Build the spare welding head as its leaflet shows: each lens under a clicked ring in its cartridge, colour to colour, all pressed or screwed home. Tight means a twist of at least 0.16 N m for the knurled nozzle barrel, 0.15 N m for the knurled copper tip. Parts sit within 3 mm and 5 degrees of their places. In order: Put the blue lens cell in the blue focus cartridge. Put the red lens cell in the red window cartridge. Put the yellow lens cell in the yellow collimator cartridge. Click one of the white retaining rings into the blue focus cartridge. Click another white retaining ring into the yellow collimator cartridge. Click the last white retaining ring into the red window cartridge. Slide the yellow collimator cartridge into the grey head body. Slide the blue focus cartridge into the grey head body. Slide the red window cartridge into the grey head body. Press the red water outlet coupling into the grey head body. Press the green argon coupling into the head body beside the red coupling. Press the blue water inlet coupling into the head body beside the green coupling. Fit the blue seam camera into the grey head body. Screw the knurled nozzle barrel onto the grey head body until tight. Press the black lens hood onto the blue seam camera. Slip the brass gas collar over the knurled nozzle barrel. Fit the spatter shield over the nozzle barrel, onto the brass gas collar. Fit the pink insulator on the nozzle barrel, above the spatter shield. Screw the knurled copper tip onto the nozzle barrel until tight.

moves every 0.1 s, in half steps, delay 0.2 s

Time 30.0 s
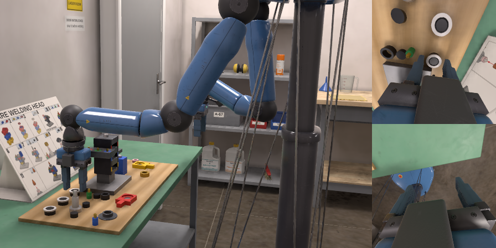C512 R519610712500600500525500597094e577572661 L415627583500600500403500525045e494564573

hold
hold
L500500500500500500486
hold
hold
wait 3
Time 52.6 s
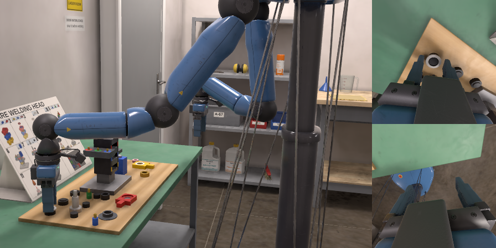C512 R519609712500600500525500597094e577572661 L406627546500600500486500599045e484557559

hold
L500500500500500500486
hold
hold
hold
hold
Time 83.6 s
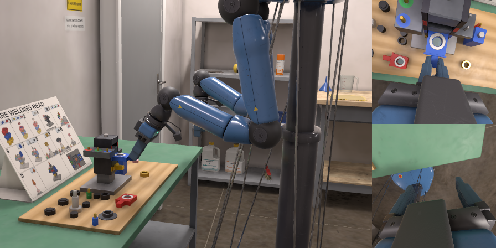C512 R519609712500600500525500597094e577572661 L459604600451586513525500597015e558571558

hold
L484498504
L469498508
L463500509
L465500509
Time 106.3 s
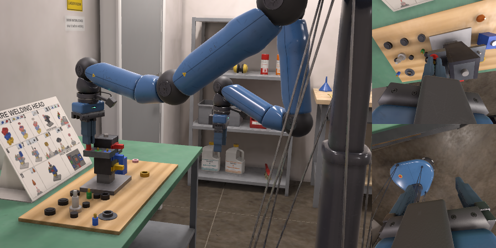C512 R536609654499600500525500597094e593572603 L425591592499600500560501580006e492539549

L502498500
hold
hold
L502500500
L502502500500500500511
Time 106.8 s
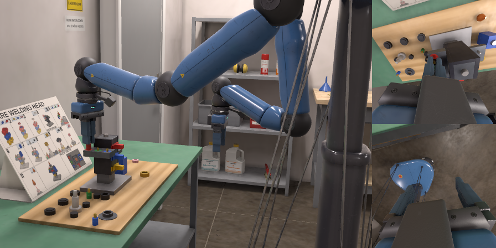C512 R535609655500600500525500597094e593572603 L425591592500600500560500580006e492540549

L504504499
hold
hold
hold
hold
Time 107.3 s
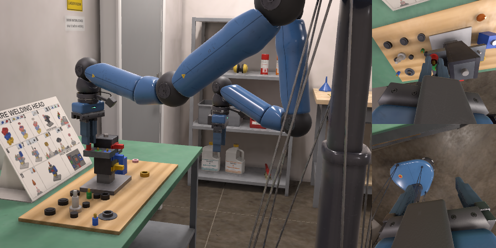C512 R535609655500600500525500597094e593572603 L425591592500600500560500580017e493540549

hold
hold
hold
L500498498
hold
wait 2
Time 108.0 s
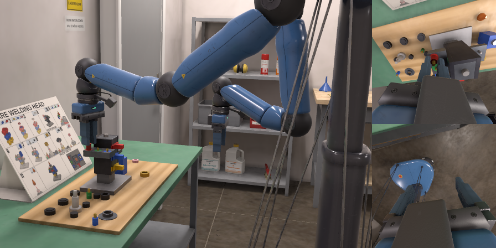C512 R535609655500600500525500597094e593572603 L425591592500600500560500580017e492540549

L500492500
L500480498500502500500
L500460494500508500500
L501448487500520500500
L503466472500546500500
L506498459500572500500
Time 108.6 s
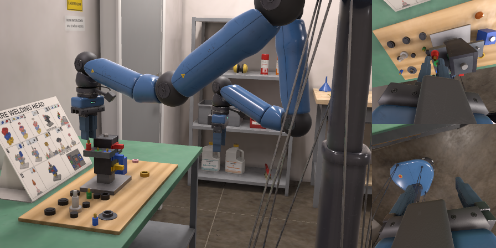C512 R535610655500600500525500597094e593572603 L425583590500600500566500575017e492540548

L507532455500582498500
L506558457500584498500
L505578462500582500500
L503590464500576502500
L503596472500560502500
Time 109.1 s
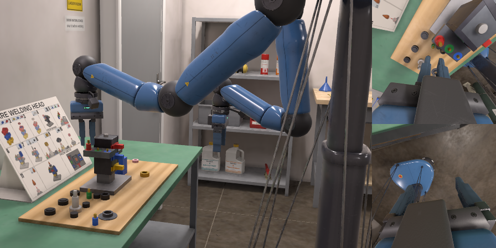C512 R535609655500600500525500597094e593572603 L427594579500600500599500510017e496547541

L503596481498540500500
L501580489498522500500
L501558496500510500500
L500530500
L500508500
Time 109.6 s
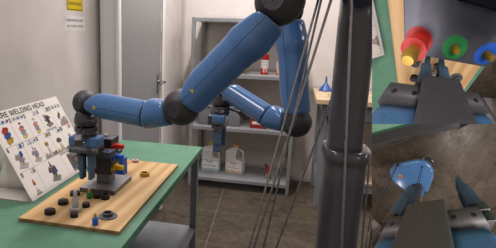C512 R535609655500600500525500597094e593572603 L427617574501600500597499476017e498550538

hold
hold
L502518501
L502536501
L500534502
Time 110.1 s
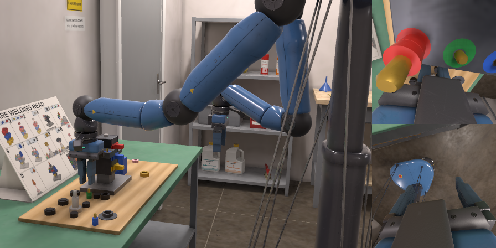C512 R535609655500600500525500597094e593572603 L427619574500600500597500476017e498550538

L498522500
L500514500500500502500
L500508500
hold
hold
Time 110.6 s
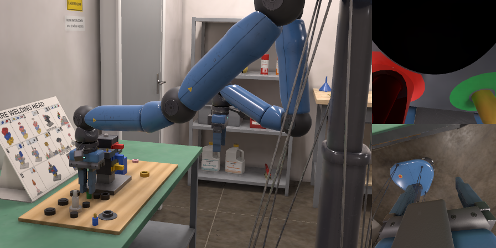C512 R535610655500600500525500597094e593572603 L427626575500600500597500476017e497549539

L500500500500500500482
hold
hold
hold
hold
hold
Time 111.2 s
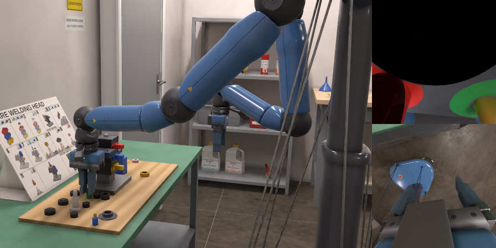C512 R535610655500600500525500597094e593572603 L427626575500600500597500476007e497549539

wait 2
L502492500
L502480500
L500456500
L500432500500498500500
L502410501500494500500
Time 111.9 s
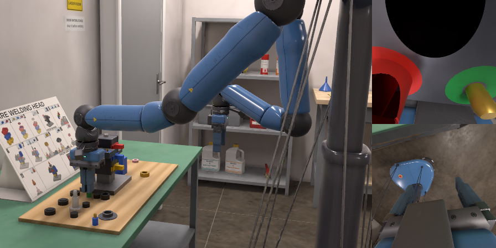C512 R535610655500600500525500597094e593572603 L427623575500600500597500476006e498550538

L504394507500488498500
L505388513500478498500
L510392522500464498500
L518410539500440498500
L524432554500424498500
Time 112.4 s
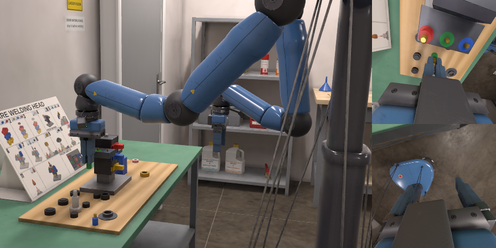C512 R535609655500600500525500597094e593572603 L428596577499600500599501489006e498550540

L523472550500436500500
L518506539500458500500
L509512520500480500500
hold
hold
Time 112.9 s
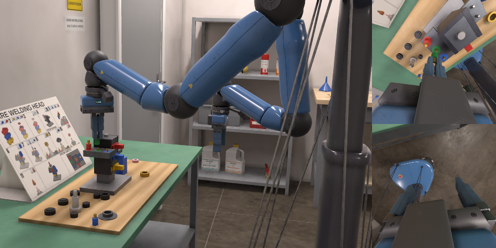C512 R535610655500600500525500597094e593572603 L434586588500600499592500540006e499547546

hold
L500504500
L500510500
L500512500
L500514498
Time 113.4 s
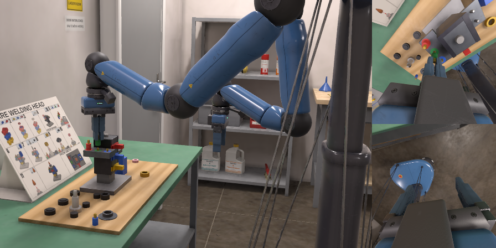C512 R535609655500600500525500597094e593572603 L434587588500600500592501540006e499548546

L500514498
L500514498
hold
hold
hold
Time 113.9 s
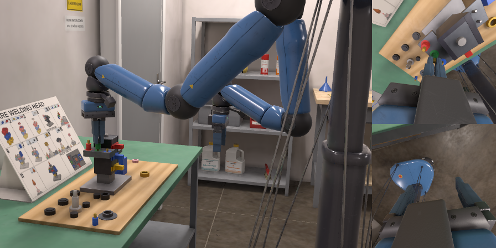C512 R535609655500600500525500597094e593572603 L434589588499600500592501540006e499548545

L500518498
L500526498
L500530498
L500534498
L500528498
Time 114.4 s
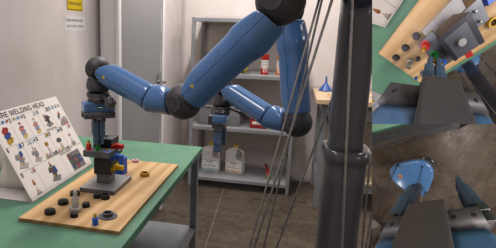C512 R536609654499600500525500597094e593572603 L434590588499600500592501540006e499548545

L500526498
L500512498
L500500498
L500496498
hold
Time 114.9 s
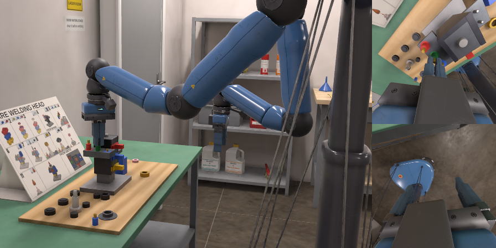C512 R535610655500600500525500597094e593572603 L434591588499600500592501540006e499548545

hold
L500496498500500500511
hold
hold
hold
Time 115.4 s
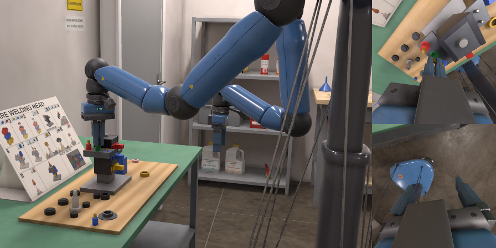C512 R535609655500600500525500597094e593572603 L433591588500600500592500540006e499548545

hold
hold
hold
hold
hold
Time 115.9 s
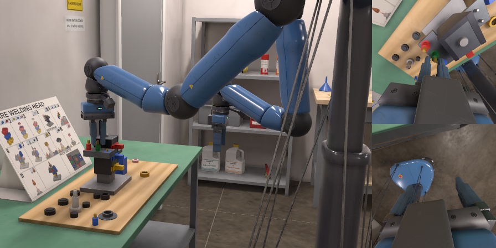C512 R535609655500600500525500597094e593572603 L433590588500600500592500540017e499548545

L500496500
L502490500500500502500
L506470492503500505500
L512458481506498507500
L521472453507492513500
L527496429508484515500
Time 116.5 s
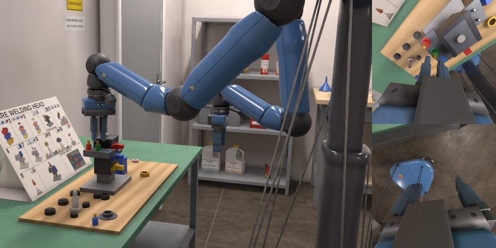C512 R535610655500600500525500597094e593572603 L435585586497600502591502541017e501550544

L522526416505472505500
L511548415500462492500
L507558416495460487500
L506560418494460485500
L506560420495458489500
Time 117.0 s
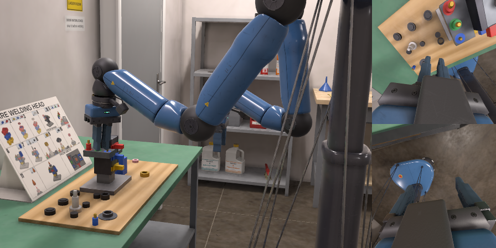C512 R535609654500600500525500597094e593572603 L439592564495600503577502564017e510561531

L506558418497458495500
L505556416500460498500
L504556418500460500500
L505556420498458500500
L504556425498462500500
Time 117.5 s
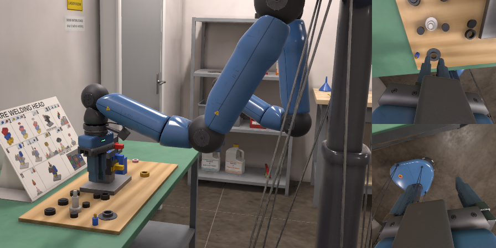C512 R535609655500600500525500597094e593572603 L440608542500600500546500589017e516565521

L503550446500474500500
L502540468500484500500
L501522487
hold
hold
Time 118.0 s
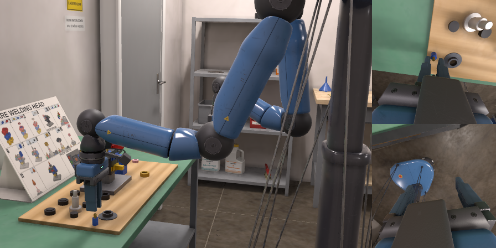C512 R535609655500600500525500597094e593572603 L441621529501600500525500597017e519567516

hold
L500500500
L502502500
L504504501
L504510501
L502518501
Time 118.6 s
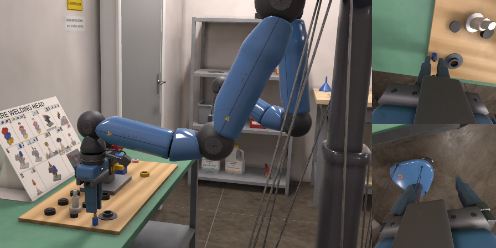C512 R535610655500600500525500597094e593572603 L441621529500600500525500597017e520568516

L502520500
L500516500
L500510500
L500506500
hold
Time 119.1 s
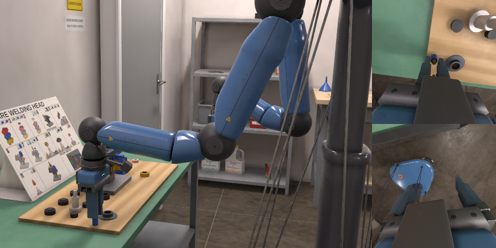C512 R535610655500600500525500597094e593572603 L441625529500600500525500597017e520568516

hold
L500500500500498502483
hold
L500500500500500500500
hold
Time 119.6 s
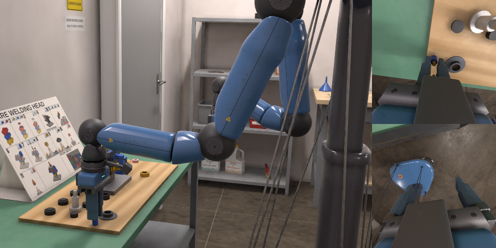C512 R535610655500600500525500597094e593572603 L441626529500600500524500597017e520568516

hold
hold
hold
hold
L502492500
L502482500
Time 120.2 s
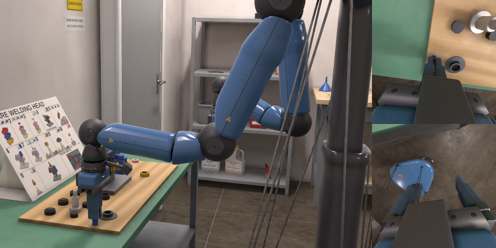C512 R535610655500600500525500597094e593572603 L441626529500600500525500597006e520568516

L500472500
L500464500
L500464500
L500468500
L500480500
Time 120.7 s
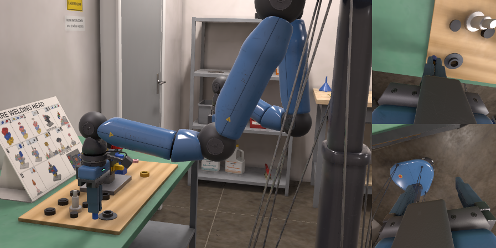C512 R535610655500600500525500597094e593572603 L441619529500600500525500597006e520568516

hold
hold
hold
B498498500
B492491501
B485482501
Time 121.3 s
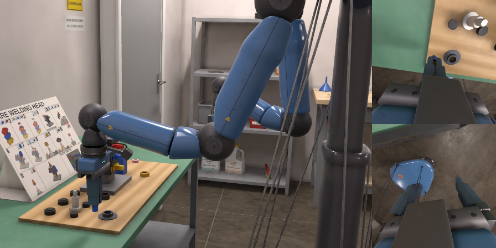C512 R535610655500600500525500597094e593572603 L441616529500600500525500597006e520568516

B482478501
B483481501
B489488501
hold
hold
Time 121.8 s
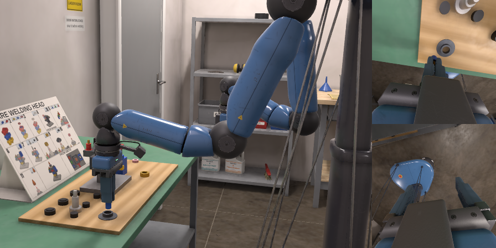C512 R546610662499600500525500597094e603572610 L452615536499600500524501597006e530568523

hold
hold
hold
hold
hold
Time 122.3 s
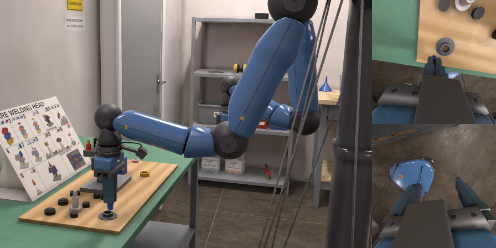C512 R544609661500600501525499597094e602572610 L451617535500600500524499597006e530568522

hold
hold
hold
L494484518500504500500
L494462541500506500500
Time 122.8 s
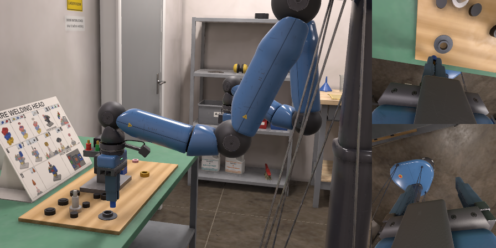C512 R545609661500600500525500597094e603572610 L452616536500600500524500597006e530568523

L491446560500508500500
L487440569500510500500
L481436573500512500500
L481438571502512500500
L479438571503512505500
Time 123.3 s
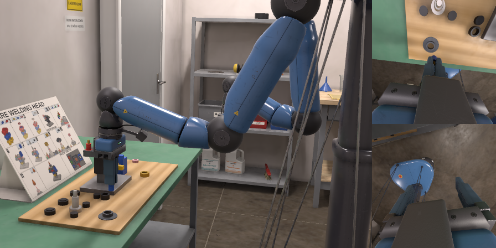C512 R545610662500600500525500597094e603572610 L449604550499600500531500595006e523564529

L480440575505512511500
L481446579505512511500
L482454583503512505500
L481466587499512496500
L480480585495510489500
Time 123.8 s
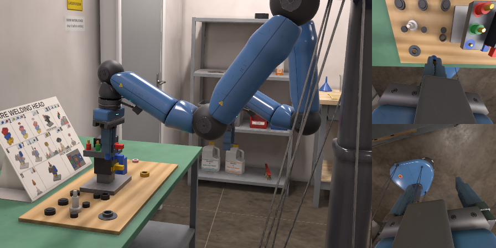C512 R545609661500600500525500597094e603572610 L443588570493600503542500591006e515557540

L485500562496508491500
L492516535499504494500
L500514515500502498500
hold
hold
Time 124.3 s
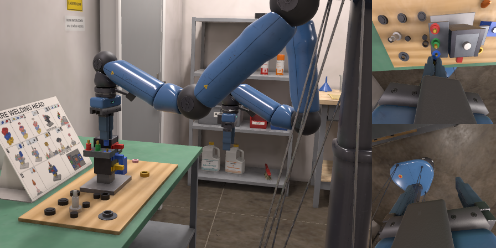C512 R545610662500600500525500597094e603572610 L440587587501600500548500587006e507548549

hold
hold
hold
L499502502
hold
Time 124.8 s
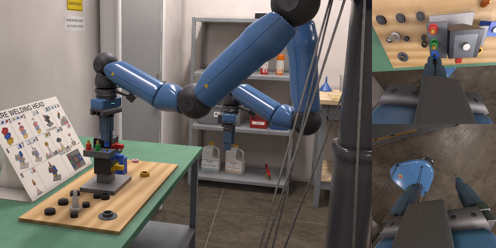C512 R545610661500600500525500597094e603572610 L440587587500600500549500587006e507548549

hold
hold
L502502501
L503506503
L502510501
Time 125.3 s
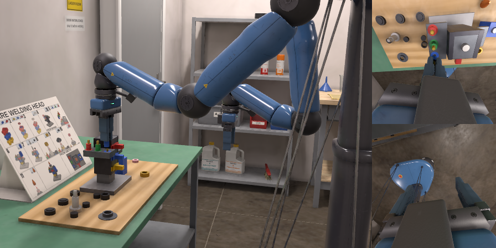C512 R545609661500600500525500597094e603572610 L440587588500600500549500587006e507548549

L502512500
L500514500
L500514500
hold
hold
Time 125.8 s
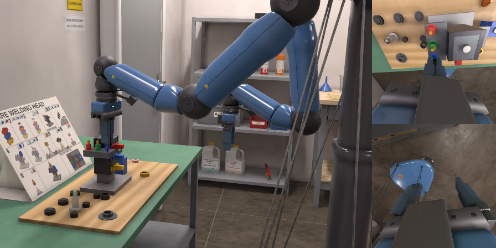C512 R545609661500600500525500597094e603572610 L440589588500600500549500587006e508548549

hold
L500518500
L500526500
L500530498
L500534498
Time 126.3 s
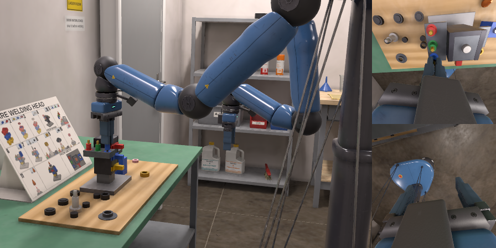C512 R545609661500600500525500597094e603572610 L440590588500600500549500587006e508548549

L500528500
L500526500
L500512500
L500500500
L500496500
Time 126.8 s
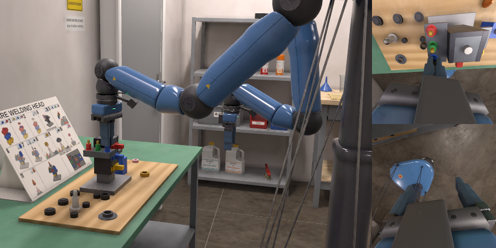C512 R546609661499600500525500597094e603572610 L440591588499600500549500587006e508549549

hold
hold
L500496500500500502511
L500496500500500500500
hold
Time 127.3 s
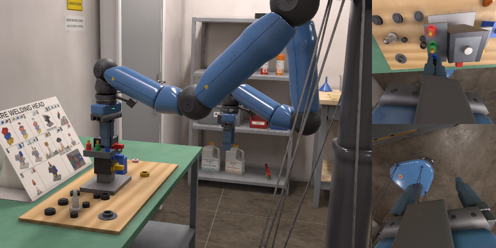C512 R545609661500600500525500597094e603572610 L440591588500600500549500587006e508549549

hold
hold
hold
hold
hold
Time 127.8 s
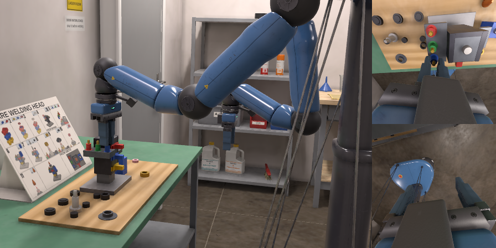C512 R545609661500600500525500597094e603572610 L440590588500600500549500587017e508548549

hold
hold
L502500500
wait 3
L502496500
L501488498
L501466496503500505500
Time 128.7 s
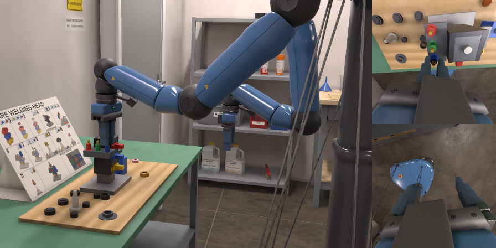C512 R545610661500600500525500597094e603572610 L441590588500600500549500587017e508549549

R496500499500498500461 L504446491507498513500
R473498492500488500500 L518450466512496522500
R449498486500478500500 L534464440513496526500
R425498480500468500500 L546488422512494522500
R407498476500460500500 L554508418508494515500
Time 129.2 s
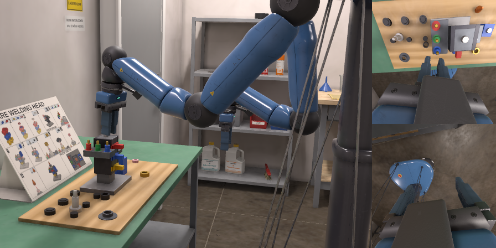C512 R539609660500600500516500599092e600573614 L444579581485599508547500588017e516557542

R399498474500458500500 L557522417502492510500
R395498475500458502500 L560530419499492504500
R395498475499456502500 L562534420498492500500
R399498474498456500500 L562536420497492497500
R399496476500456500500 L564538420497492495500
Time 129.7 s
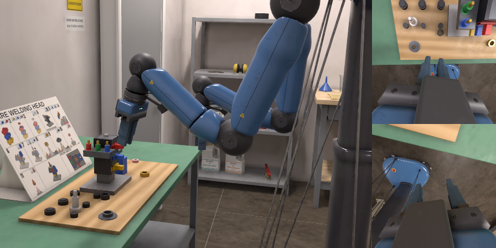C512 R511609653500600501477499597055e582574625 L460585558476597510541501591017e537570527

R397496475500456502500 L564538420494494493500
R399498474499458502500 L565536422494494491500
R399498476498458500500 L565536422495492489500
R397498477500456500500 L565536422495492489500
R397498475500456502500 L565536422495492489500
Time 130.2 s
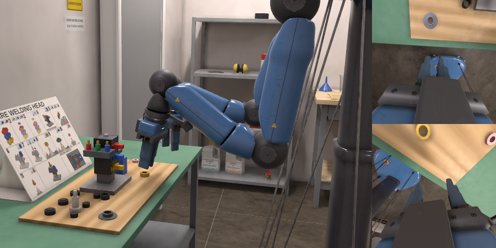C512 R483609647501600500439500579055e559568629 L478595536482598505535502594017e558574518

R397498475500458502500 L567536421495492487500
R397496477500458502500 L567536421494492485500
R399496476499456502500 L567536423496492484500
R401498478499458502500 L566534426498494486500
R423508482500468502500 L555528439499494488500
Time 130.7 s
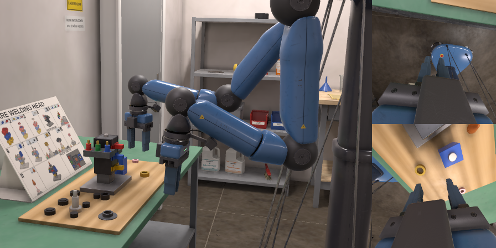C512 R455608640500600500412500548055e534554629 L496605515494600500528501596017e574573518

R452518490500480502500 L538522455
R477516498500490502500 L520512474499498496500
L508504492
hold
hold
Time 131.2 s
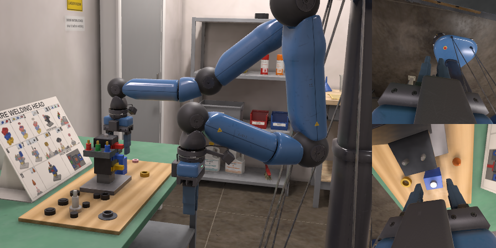C512 R442611637500600501405500532055e522543629 L505610504500600501525499597017e580572521

hold
hold
L500500498
L500498498
R502500501
hold
